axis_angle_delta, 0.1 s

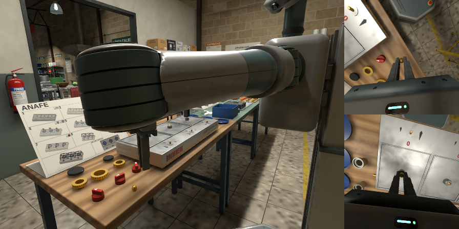R 583 -168 104, 0 0 -100, -7 100 0, 13. L 418 399 67, 0 0 -100, -91 42 0, 13. Base. Camera 8 813 375, 56 -80 -23, -82 -57 -3

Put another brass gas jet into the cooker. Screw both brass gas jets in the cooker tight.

right position: 0.0 0.0 0.0; rotation: -0.31 0.89 0.32 0.1; gripper: 0.0
left position: 4.1 -4.3 3.6; rotation: 0.03 0.04 1.00 6.1; gripper: 0.0
